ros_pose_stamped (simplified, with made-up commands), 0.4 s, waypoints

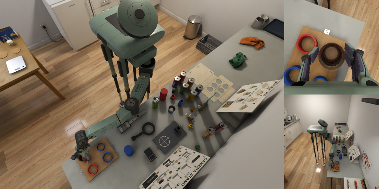R 430 -758 69, 15 -40 -91, -94 -34 0, 75. Base. Camera 792 -505 1167, -39 31 -87, 64 77 -1
pose: {position: {x: 0.4304, y: -0.7576, z: 0.0691}, orientation: {x: 0.801, y: -0.559, z: 0.178, w: 0.125}}
gripper: {position: 0.0754}
base: {forward: 0.0000, left: 0.0000, turn_left: 0.000}

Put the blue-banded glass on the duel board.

pose: {position: {x: 0.4301, y: -0.7547, z: 0.0781}, orientation: {x: 0.801, y: -0.559, z: 0.178, w: 0.125}}
